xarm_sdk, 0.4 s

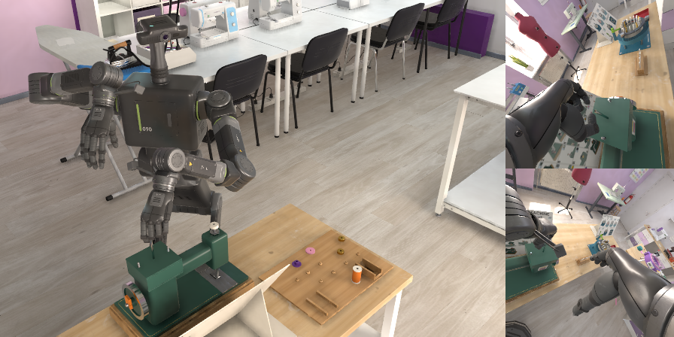R 505 9 536, 0 0 -100, 100 0 0, 96, tips 15 -12 123, 21 106 124, 4 106 125, -13 107 122, -28 104 102. L 630 165 354, 5 -6 -100, -100 4 -5, 11, tips 18 -29 107, 18 -66 109, 6 -43 75, -10 -40 66, -21 -39 59. Base. Camera 1712 638 1280, -84 -15 -52, -17 99 -1
right.set_servo_cartesian([504.5, 9.0, 536.2, -179.8, -0.1, 90.0])
right.set_gripper_position(850)
right.move_thumb(15.0, -12.1, 123.1)
right.move_index(21.1, 105.6, 124.2)
right.move_middle(4.0, 106.3, 125.3)
right.move_ring(-12.5, 106.7, 121.6)
right.move_little(-28.1, 104.4, 102.2)
left.set_servo_cartesian([630.4, 164.8, 354.4, -177.0, -3.3, -92.5])
left.set_gripper_position(96)
left.move_thumb(17.5, -28.5, 107.4)
left.move_index(17.8, -65.8, 109.4)
left.move_middle(6.3, -42.9, 75.3)
left.move_ring(-9.7, -40.2, 66.2)
left.move_little(-21.4, -38.7, 59.5)
base.move(0.0, 0.0, 0.0)

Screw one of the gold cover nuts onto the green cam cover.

right.set_servo_cartesian([504.5, 9.0, 536.2, -179.9, -0.1, 90.0])
right.move_thumb(14.9, -12.0, 123.1)
left.set_servo_cartesian([630.4, 164.8, 354.3, -177.0, -3.3, -92.5])
left.set_gripper_position(832)
left.move_thumb(17.9, 10.5, 123.7)
left.move_index(19.9, -102.2, 125.5)
left.move_middle(1.3, -104.7, 124.9)
left.move_ring(-14.8, -106.4, 121.4)
left.move_little(-27.7, -92.9, 107.1)
base.move(-0.1, 0.1, 0.0)
